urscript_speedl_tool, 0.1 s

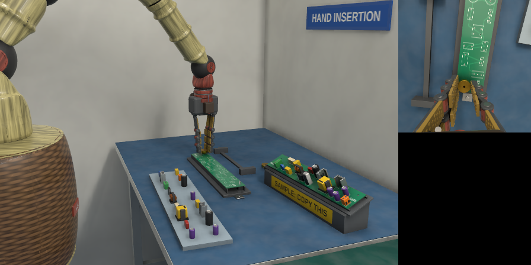R 9 415 1391, -1 100 -1, -89 -1 -46, 23. Base. Camera 466, 0 25 97, 100 2 0

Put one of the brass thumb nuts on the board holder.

speedl(in_tool([0.000, 0.000, 0.000, -0.01, -0.04, 2.23]), a=5)
rq_move(226)
set_base([0.000, 0.000, 0.00])
